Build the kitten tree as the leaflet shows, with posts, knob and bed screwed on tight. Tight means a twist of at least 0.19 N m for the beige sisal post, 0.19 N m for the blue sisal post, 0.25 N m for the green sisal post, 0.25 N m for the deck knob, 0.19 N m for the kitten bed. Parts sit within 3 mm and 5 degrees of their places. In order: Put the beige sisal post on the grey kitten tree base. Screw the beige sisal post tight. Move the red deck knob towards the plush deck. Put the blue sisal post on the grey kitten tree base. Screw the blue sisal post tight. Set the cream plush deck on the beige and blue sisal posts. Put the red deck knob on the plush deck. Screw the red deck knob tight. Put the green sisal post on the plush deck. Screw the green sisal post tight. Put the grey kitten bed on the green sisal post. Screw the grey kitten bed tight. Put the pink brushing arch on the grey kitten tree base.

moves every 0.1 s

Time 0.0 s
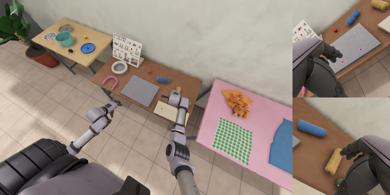C567 R554700338500600500547500588096t515488623i526605624m505606625r484606622l460602603e536634236 L438690305500600500453500412096t515512623i526395624m505394625r484394622l460398603e384632215 E528567

hold
hold
Lr501511501l500502501
Lr504542494l505524507
Lr505563467l511553495
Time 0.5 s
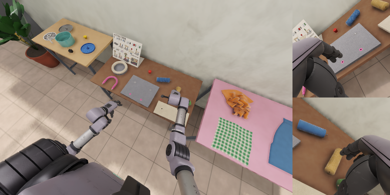C567 R554700338500600500547500588096t515488623i526605624m505606625r484606622l460602603e536634236 L438690305500600500453500412096t515512623i526395624m505394625r487425620l464414609e384632215 E528567

Lr503549448l512559467
Lr501520458l507536454
Lr500503480l501509467
Lr500501493l499498486
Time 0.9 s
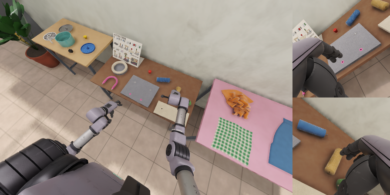C567 R554700338500600500547500588096t515488623i526605624m505606625r484606622l460602603e536634236 L438690305500600500453500412096t515512623i526395624m505394625r489460570l473463564e384632215 E528567

Lr500500495l500499494
R501500500
R506502499501501498500
R516504496503503496500
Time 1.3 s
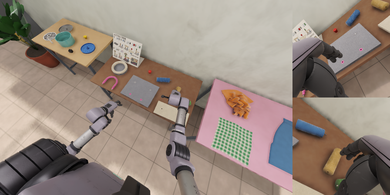C567 R556701338502600501548498588096t515488623i526605624m505606625r484606622l460602603e537635236 L438690305500600500453500412096t515512623i526395624m505394625r489460566l473462560e384632215 E528567

R526506493505504494500
R536508490507505491500
R545508487509506488500
R550507483510505486500
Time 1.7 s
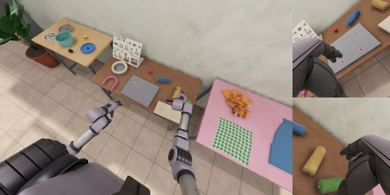C567 R573704334517598512553481583096t515488623i526605624m505606625r484606622l460602603e540638230 L438690305500600500453500412096t515512623i526395624m505394625r489460566l473462560e384632215 E528567

R556505479512504483500
R557502475514501482500
R554499470515498480500
R549495466514494480500
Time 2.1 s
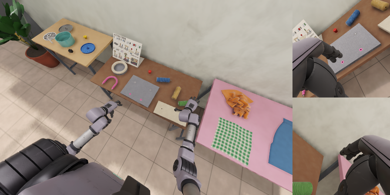C567 R598703323542585531543451576096t515488623i526605624m505606625r484606622l460602603e546645217 L438690305500600500453500412096t515512623i526395624m505394625r489460566l473462560e384632215 E528567

R541491464514488480500
R530484469514485483500
R516479478513484489500
R504476489511484495500e505503476
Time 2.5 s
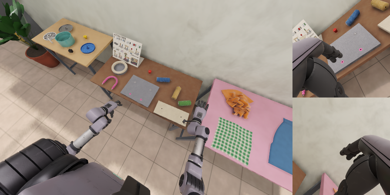C567 R609696312548567556515431570096t515488623i526605624m505606625r484606622l460602603e552648200 L438690305500600500453500412096t515512623i526395624m505394625r489460566l473462560e384632215 E528567

R498476491509483498500e501503481
R494480489505483501500
R493485485500483502500
R493490482496484504500
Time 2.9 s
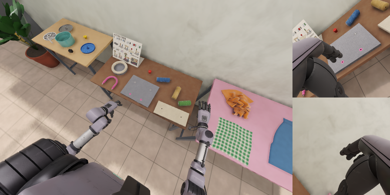C567 R606688308531565570498427569096t515488623i526605624m505606625r484606622l460602603e553649191 L438690305500600500453500412096t515512623i526395624m505394625r489460566l473462560e384632215 E528567

R494494478491486505500
R497498474487489506500
R500500471484493506500
R504500469483498506500
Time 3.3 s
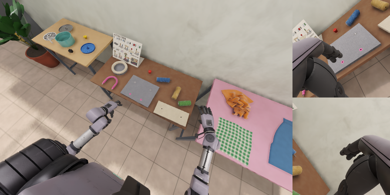C567 R604688296515580558493442581096t515488623i526605624m505606625r484606622l460602603e555649183 L438690305500600500453500412096t515512623i526395624m505394625r489460566l473462560e384632215 E528567

R507500467482502505500
R511499466482505504500
R514496467483509504500
R516493467484512503500
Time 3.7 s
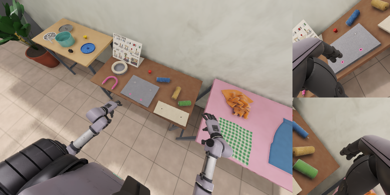C567 R609687280514593534505465593096t515488623i526605624m505606625r484606622l460602603e556649175 L438690305500600500453500412096t515512623i526395624m505394625r489460566l473462560e384632215 E528567

R516491470486514501500
R516489472488515500500
R515487474490515499500
R514487477492515498500
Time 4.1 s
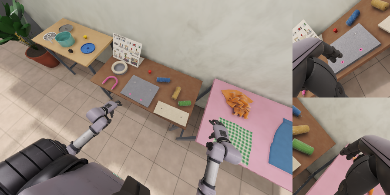C567 R616682267519597515525481595096t515488623i526605624m505606625r484606622l460602603e558647170 L438690305500600500453500412096t515512623i526395624m505394625r489460566l473462560e384632215 E528567

R513488480495514498500
R511489484496512498500
R508490487497509498500
R505492491498507498500
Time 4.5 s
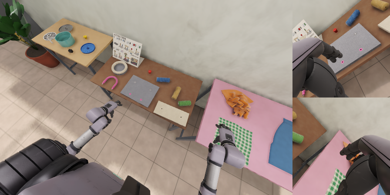C567 R620677260524597506540484590096t515488623i526605624m505606625r484606622l460602603e558647167 L438690305500600500453500412096t515512623i526395624m505394625r489460566l473462560e384632215 E528567

R503496494499505499500
R501498498
hold
hold
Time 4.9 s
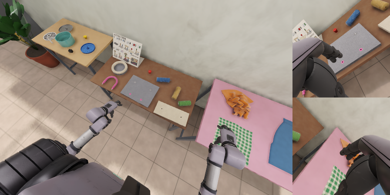C567 R621676259524597505543485589096t515488623i526605624m505606625r484606622l460602603e558647166 L438690305500600500453500412096t515512623i526395624m505394625r489460566l473462560e384632215 E528567

L496505513499498501500t500499500i500501500m500501500
L491511528498496503500t500496501i500504501m500504500
L486512541497495504500t500493501i499507501m500507500
L484511547496494504500t500491501i499509501m500510500
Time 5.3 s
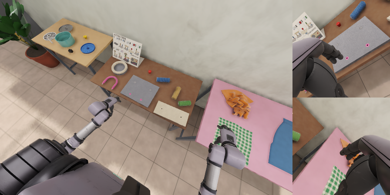C567 R621676259524597505543485589096t515488623i526605624m505606625r484606622l460602603e558647167 L434694318496600496458495409091t515506624i525401626m505399625r489460566l473462560e384635225 E528567

L481506550497493504500t500490500i499510500m500511500
L480501549499492504500t500490500i499509500m500511500
L478497549499491504500t500496500i500505500m500501500
L478494548499491504500t500488500i500504500m500506499r500500499l500500499
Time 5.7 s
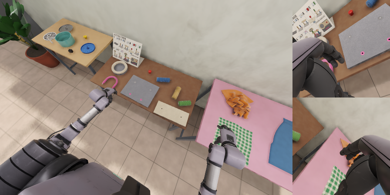C567 R621676259524597505543485589096t515488623i526605624m505606625r484606622l460602603e558647167 L424694339492599492470490405072t515496624i524411626m505409625r489460566l473462560e386636244 E528567

L476490548500491504500t500497500i500500499m500502500r500500501
L476487546501491503500t500497500i500502500m500505500r500500501
L474483545501490503500t500491500i500505500m500505500r500500499
L474480542501490502500t501479498i499511500m500510499r500500497l500500498
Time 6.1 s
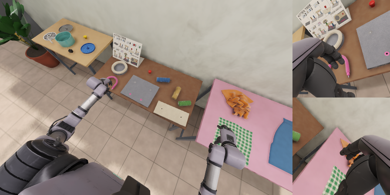C567 R621676259524597505543485589096t515488623i526605624m505606625r484606622l460602603e558647167 L414688359489599491484489402056t515486624i524416626m505416625r489460566l473462559e388634260 E528567

L473477541502490502500t499500500i500501500m500501500r500500499l500500501
L471475540502490502500t500510500m500497501r500500501
L471474537502489501500
L470471535502489500500m500498500
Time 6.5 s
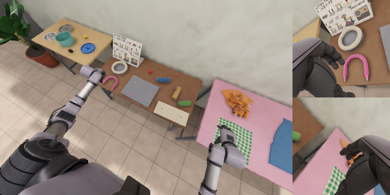C567 R621676259524597505543485589096t515488623i526605624m505606625r484606622l460602603e558647167 L401678376490599491500491400061t515491624i524415626m505415626r489460566l473462560e389628274 E528567

L469469533502489500500
L469468531502489500500
L469468527503489499500
L468466524503489499500
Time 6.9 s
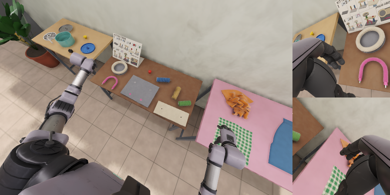C567 R621676259524597505543485589096t515488623i526605624m505606625r484606622l460602603e558647167 L388664388493599493516494402062t515492624i524415626m505415625r489460566l473462560e390620285 E528567

L466465522503489499500
L465464521503489498500
L464463518503489497500
L464463514503489497500
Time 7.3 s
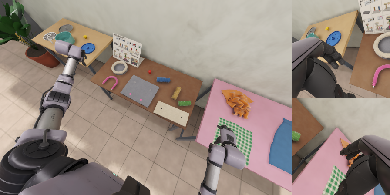C567 R621676259524597505543485589096t515488623i526605624m505606625r484606622l460602603e558647167 L373648397498600496532497405062t515492624i524415626m505415625r489460566l473462560e390611294 E528567

L462463511504488497500
L463465508504488497500
L465467505504489497500
L470473503503491497500
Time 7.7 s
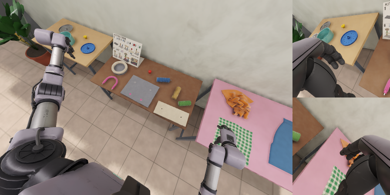C567 R621676259524597505543485589096t515488623i526605624m505606625r484606622l460602603e558647167 L357633400503600501547499412062t515492624i524415626m505415625r489460566l473462560e388601299 E528567

L475478501502493497500
L481483500502495498500
L489491499501497499500
L497498499
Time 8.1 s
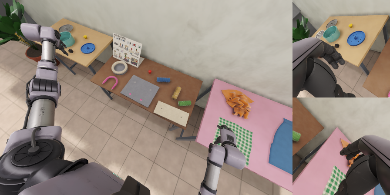C567 R621676259524597505543485589096t515488623i526605624m505606625r484606622l460602603e558647167 L351628400507600503553499415062t515492624i524415626m505415625r489460566l473462560e387595302 E528567

R501500500
hold
B500501499
B499504492
B498512480
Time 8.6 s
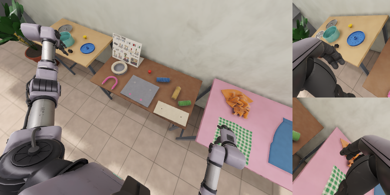C567 R621676259524597505543485589096t515488623i526605624m505606625r484606622l460602603e558647167 L351628400506600503553499415062t515492624i524415626m505415625r489460566l473462560e387595302 E528567

B496520465
L499499501 B495528452
B494535441
B493539433
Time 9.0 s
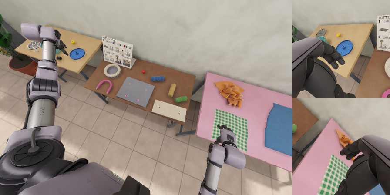C567 R621676259524597505543485589096t515488623i526605624m505606625r484606622l460602603e558647167 L351628400506600503553499415062t515492624i524415626m505415625r489460566l473462560e388595302 E528567

B493542428
B493543426
B494542429
B494539434
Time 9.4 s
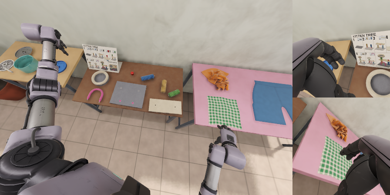C567 R621677259524597505543485589096t515488623i526605624m505606625r484606622l460602603e558647166 L351627400506600503553499415062t515492624i524415626m505415625r489460566l473462560e388595302 E528567

B494534441
B495528450
B496520465
B498512479
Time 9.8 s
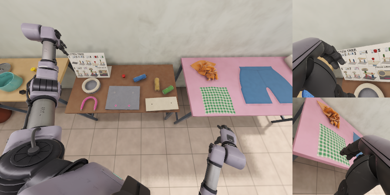C567 R621677259524597505543485589096t515488623i526605624m505606625r484606622l460602603e558647166 L351627400506600503553499415062t515492624i524415626m505415625r489460566l473462560e388595302 E528567

B499505490
B496505490
B490510478
B484517463
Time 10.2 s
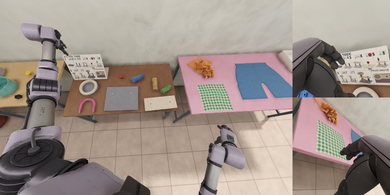C567 R621676259524597505543485589096t515488623i526605624m505606625r484606622l460602603e558647167 L351628400506600503553499415062t515492624i524415626m505415625r489460566l473462560e387595302 E528567

B480524449
B476529439
B474533432
B472535426
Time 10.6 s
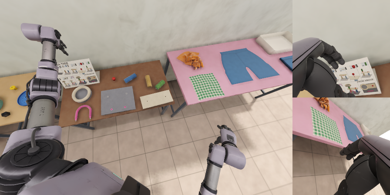C567 R621676259524597505543485589096t515488623i526605624m505606625r484606622l460602603e558647167 L351628400506600503553499415062t515492624i524415626m505415625r489460566l473462560e388595302 E528567

B471535426
B472534429
B475530436
B479526445
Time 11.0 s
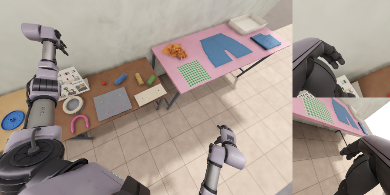C567 R621677259524597505543485589096t515488623i526605624m505606625r484606622l460602603e558647166 L351627400506600503553499415062t515492624i524415626m505415625r489460566l473462560e388595302 E528567

B483521454
B487515467
B493507484
hold
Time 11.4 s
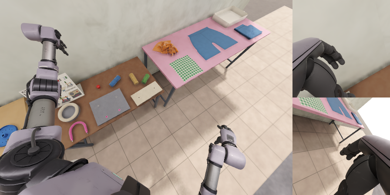C567 R621677259524597505543485589096t515488623i526605624m505606625r484606622l460602603e558647166 L351627400506600503553499415062t515492624i524415626m505415625r489460566l473462560e388595302 E528567

hold
hold
hold
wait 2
R500501500 L500501500
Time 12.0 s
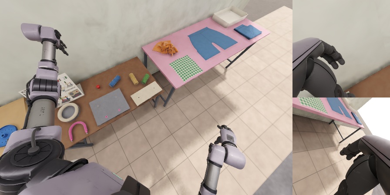C567 R621677259524597505543485589096t515488623i526605624m505606625r484606622l460602603e558647167 L351628400506600503553499415062t515492624i524415626m505415625r489460566l473462560e388595302 E528567

R500503500 L500503500
R500506500e500507500 L500506500e500507500
R500510500e501512500 L500510500e500511500
R500513500e501515500 L500513500e500514500
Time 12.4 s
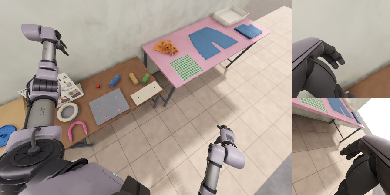C567 R621677259524597505543485589096t515488623i526605624m505606625r484606622l460602603e558647167 L351628400506600503553499415062t515492624i524415626m505415625r489460566l473462560e388595302 E528567

R500514500e500515500 L500514500e500515500
R500519500e500519500 L500519500e500519500
R500522500e500521500 L500522500e500521500
R500524500e499522500 L500525500e500522500
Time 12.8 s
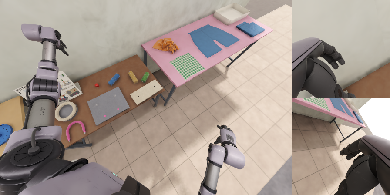C567 R621677259524597505543485589096t515488623i526605624m505606625r484606622l460602603e558647167 L351628400506600503553499415062t515492624i524415626m505415625r489460566l473462560e388595302 E528567

R500525500e498521500 L500525500e500523499
R500525500e498522500 L500525500e500523499
R500522500e500521500 L500521500e500521500
R500521500e500521500 L500521500e500521500
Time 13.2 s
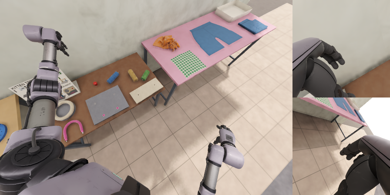C567 R621678259524597505543485589096t515488623i526605624m505606625r484606622l460602603e557647167 L351629400506600503553500415062t515492624i524415626m505415625r489460566l473462560e388596302 E528567

R500521500e500521500 L500522500e500521500
R500520499e500521500 L500520500e500521500
R500520500e501521500 L500519500e500520500
R500522500e500522500 L500521500e500522500
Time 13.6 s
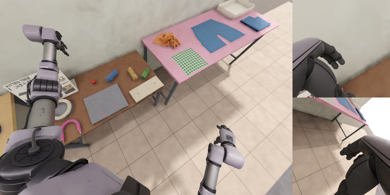C567 R621678259524597505543485589096t515488623i526605624m505606625r484606622l460602603e557647167 L351629400506600503553500415062t515492624i524415626m505415625r489460566l473462560e388595302 E528567

R500522500e500521500 L500522500e500522500
R500521500e500521500 L500521500e500521500
R500522500e500521500 L500522500e500522500
R500520500e500521500 L500521500e500521500
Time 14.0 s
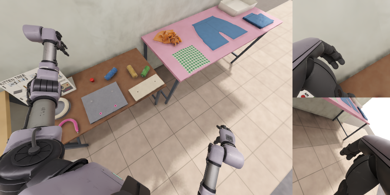C567 R621678259524597505543485589096t515488623i526605624m505606625r484606622l460602603e557647167 L351629400506600503553499415062t515492624i524415626m505415625r489460566l473462560e388596302 E528567

R500520500e500521500 L500520500e500521500
R500521500e500521500 L500521500e500521500
R500521500e500521500 L500521500e500521500
R500520500e500520500 L500521500e500521500
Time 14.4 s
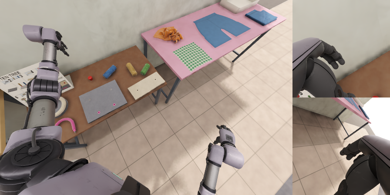C567 R621678259524597505543485589096t515488623i526605624m505606625r484606622l460602603e557647167 L351629400506600503553499415062t515492624i524415626m505415625r489460566l473462560e388596302 E528567

R500520500e500520500 L500520500e500521500
R500520500e500521500 L500520500e500521500
R500522500e500521500 L500521500e500521500
R500521500e500521500 L500521500e500521500
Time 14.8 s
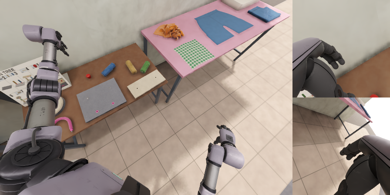C567 R621678259524597505543485589096t515488623i526605624m505606625r484606622l460602603e557647167 L351629400506600503553500415062t515492624i524415626m505415625r489460566l473462560e388596302 E528567

R500522500e500521500 L500522500e500522500
R500521500e500521500 L500521500e500522500
R500522500e500521500 L500522500e500521500
R500520500e500520500 L500520500e500520500
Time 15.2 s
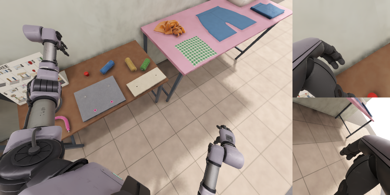C567 R621678259524597505543485589096t515488623i526605624m505606625r484606622l460602603e557647167 L351629400506600503553500415062t515492624i524415626m505415625r489460566l473462560e388596302 E528567

R500521500e500521500 L500521500e500521500
R500520500e500521500 L500521500e500521500
R500520500e500521500 L500521500e500521500
R500520500e500521500 L500520500e500521500
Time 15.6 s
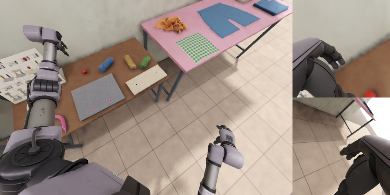C567 R621678259524597505543485589096t515488623i526605624m505606625r484606622l460602603e557647167 L351629400506600503553500415062t515492624i524415626m505415625r489460566l473462560e388596302 E528567

R500521500e500521500 L500520500e500521500
R500522500e500522500 L500522500e500522500
R500522500e500522500 L500522500e500522500
R500521500e500521500 L500521500e500521500
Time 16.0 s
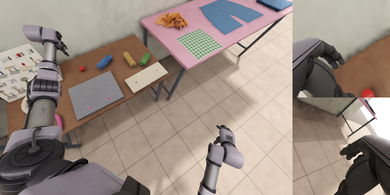C567 R621678259524597505543485589096t515488623i526605624m505606625r484606622l460602603e557647167 L351629400506600503553499415062t515492624i524415626m505415625r489460566l473462560e388596302 E528567

R500521500e500521500 L500520500e500521500
R500521500e500520500 L500520500e500521500
R500520500e500520500 L500520500e500521500
R500519500e501521500 L500520500e500521500
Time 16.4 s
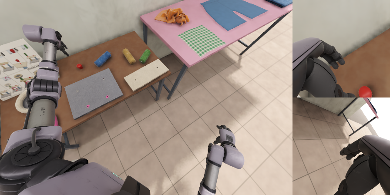C567 R621678259524597505543485589096t515488623i526605624m505606625r484606622l460602603e557647167 L351629400506600503553499415062t515492624i524415626m505415625r489460566l473462560e388596302 E528567

R500515500e502520499 L500516500e500519501
R500512500e502517499 L500512500e500516501
R500508500e501510500 L500507500e500510500
R500505500e500505500 L500505500e500505500
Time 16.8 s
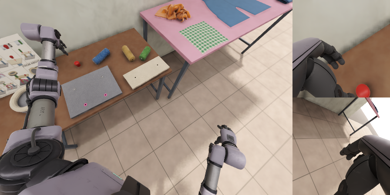C567 R621676259524597505543485589096t515488623i526605624m505606625r484606622l460602603e558647167 L351627400506600503553499415062t515492624i524415626m505415625r489460566l473462560e387595302 E528567

R500503500
hold
hold
hold
R500503500 L500503500
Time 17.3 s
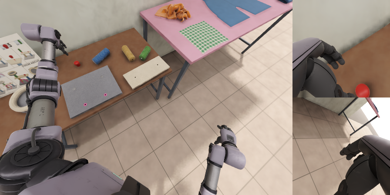C567 R621677259524597505543485589096t515488623i526605624m505606625r484606622l460602603e558647167 L351627400506600503553500415062t515492624i524415626m505415625r489460566l473462560e387595302 E528567

R500509500e500509500 L500510500e501509500
R500517500e500518500 L500518500e501518501
R500524500e499523500 L501524500e501523500
R500526500e498522501 L500526500e500523499
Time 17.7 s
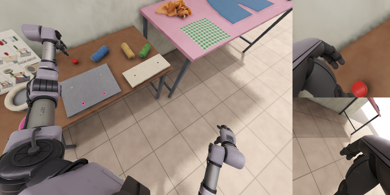C567 R621678259524597505543485589096t515488623i526605624m505606625r484606622l460602603e558646167 L351629400506600503553499415062t515492624i524415626m505415625r489460566l473462560e388594302 E528567

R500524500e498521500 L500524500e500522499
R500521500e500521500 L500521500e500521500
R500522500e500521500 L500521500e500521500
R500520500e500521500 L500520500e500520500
